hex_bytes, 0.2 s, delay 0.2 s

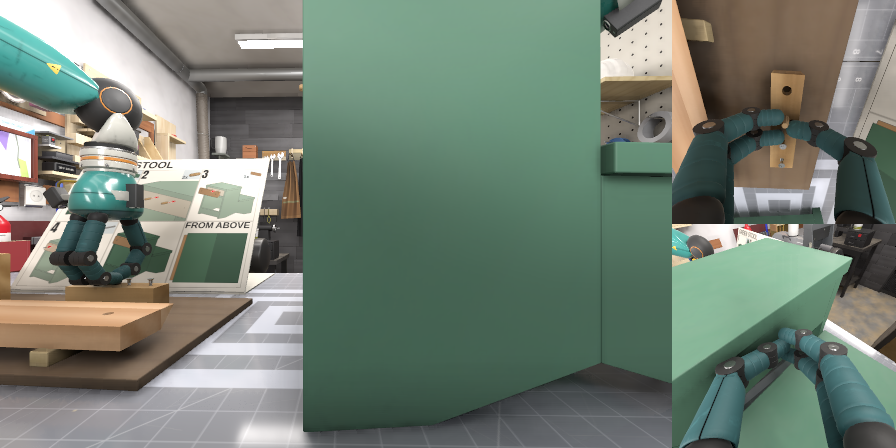R 169 -164 324, -68 47 56, 64 0 77, 0, tips 0 -2 142, 12 2 146, -12 1 146. L -298 80 371, 1 100 0, 7 0 100, 1, tips 0 11 129, 12 -8 131, -12 -7 130. Base. Head 25 0. Camera 1080, 0 0 100, 100 0 0

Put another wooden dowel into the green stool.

800800800800800800FFF8008008008008008008008008007FC803791800800800FF68008008008008107FE800800800800800800800800
